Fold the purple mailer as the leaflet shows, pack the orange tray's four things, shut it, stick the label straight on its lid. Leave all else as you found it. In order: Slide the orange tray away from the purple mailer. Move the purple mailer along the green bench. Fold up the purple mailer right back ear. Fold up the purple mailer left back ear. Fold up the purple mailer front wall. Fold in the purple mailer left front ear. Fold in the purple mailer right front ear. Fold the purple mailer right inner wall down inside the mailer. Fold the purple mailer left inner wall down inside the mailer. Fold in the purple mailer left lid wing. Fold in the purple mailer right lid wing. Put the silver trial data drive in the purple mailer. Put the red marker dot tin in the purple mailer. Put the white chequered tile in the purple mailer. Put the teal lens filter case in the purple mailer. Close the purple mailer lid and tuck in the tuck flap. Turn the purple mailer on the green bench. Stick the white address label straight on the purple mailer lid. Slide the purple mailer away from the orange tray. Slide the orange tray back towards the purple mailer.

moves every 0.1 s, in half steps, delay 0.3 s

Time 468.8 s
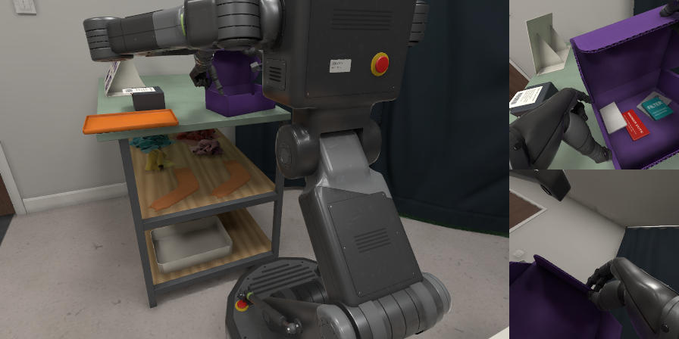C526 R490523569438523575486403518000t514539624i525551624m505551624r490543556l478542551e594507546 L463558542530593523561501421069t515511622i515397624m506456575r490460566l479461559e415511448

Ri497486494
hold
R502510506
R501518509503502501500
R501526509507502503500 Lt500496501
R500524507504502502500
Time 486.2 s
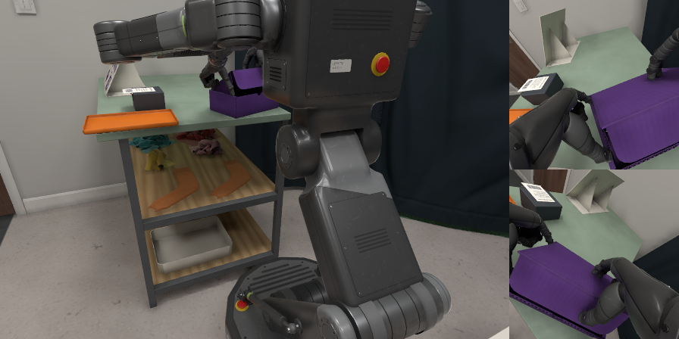C526 R502547560494600494429500570078t515499624i524592625m506593625r490540566l479539560e599477544 L472558537526593527571500430069t515512622i516399625m506456575r490460566l479461559e418513454

Rm500499500
hold
hold
Rm500498501
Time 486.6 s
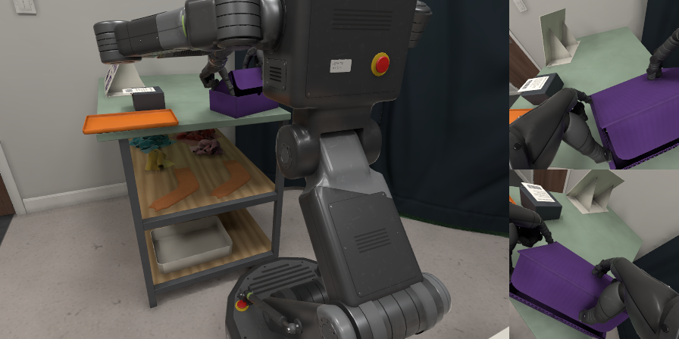C526 R502547560494600494429500570076t515502625i524592625m507593625r490540566l479539560e599477544 L472558537526593527571500430069t515512622i516399625m506456575r490460566l479461559e418513454

R499502503
R498506504502500503500
R498512504503500505500t501507500
R501514504506500506500
R504516502507500507500t501506500
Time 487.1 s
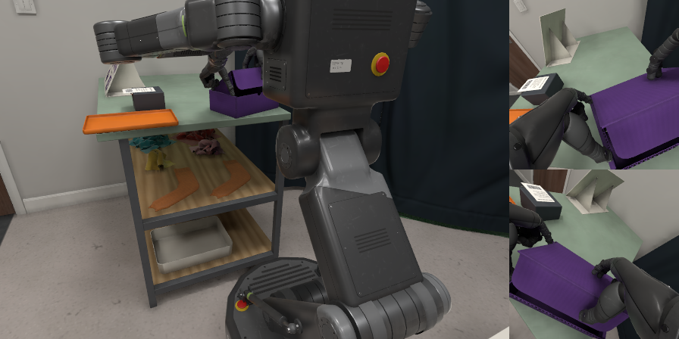C526 R502547560494600494429500570076t515502625i524592625m507593625r490540566l479539560e599477544 L472558537526593527571500430069t515512622i516399625m506456575r490460566l479461559e418513454

R504516499508500509500m499499500
R506516498509500511500 Li499510502
R504518499509502511500
R504516499509502511500
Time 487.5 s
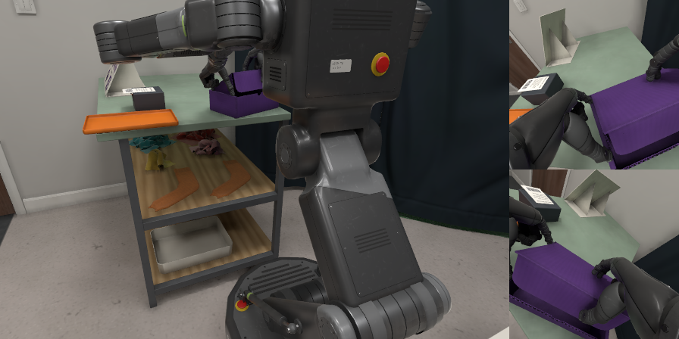C526 R502549560489599499429493570075t515502624i524592625m507592625r490540566l479539560e600479544 L472558537526593527571500430069t515512622i516399625m506456575r490460566l479461559e418513454

R504514499508500509500e511522502
R504512499508500509500e516518502
R504512499508500509500
R503512498505500508500m500498500
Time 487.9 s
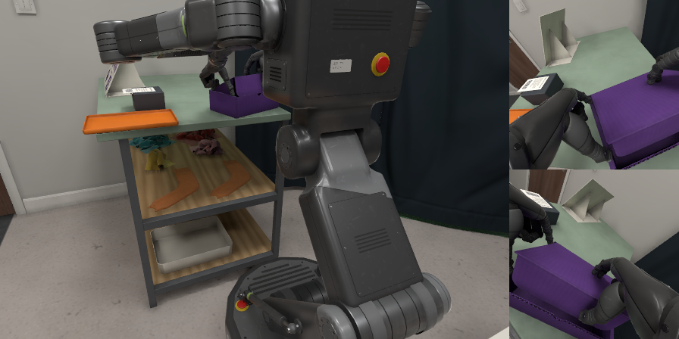C526 R503552559482598506430482569076t515502624i524592625m506593625r490540566l479539560e604484545 L472558537526593527571500430069t515511622i515399625m506456575r490460566l479461559e418513454

Rt500505501m500497500
R501502502
hold
Rt500504500 Lt501496501
